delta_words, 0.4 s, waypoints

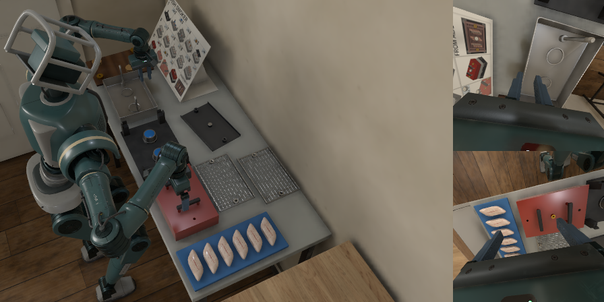R -118 1289 863, 0 100 0, -46 0 89, 110. L -305 1392 1530, 0 100 0, -90 0 -44, 24. Base. Camera 2319, 2 78 63, 100 -3 0

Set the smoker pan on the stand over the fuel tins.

R right 0 L left 3 down 52 away 18 tipaway 0 B500500500
